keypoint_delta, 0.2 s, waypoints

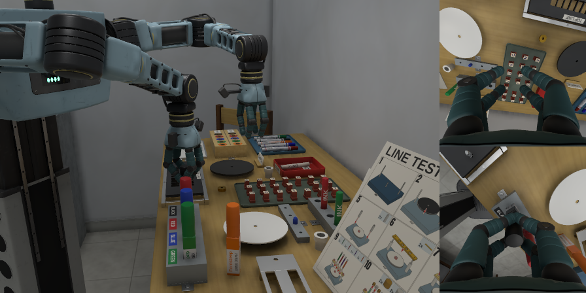R -95 350 910, 0 100 0, 89 0 -45, 0, tips 19 0 127, 19 6 132, -19 5 132, -19 -1 126. L 82 271 1040, 1 100 0, -28 0 96, 26, tips 19 21 131, 19 -21 131, -19 -20 131, -19 20 131. Base. Camera 487, -1 29 96, 100 2 0

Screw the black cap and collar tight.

R501502499509499510489499491t499531473i500451441m500452439r500541453 L500500500499500504501500495t500500500i500500500m500501499r500499499
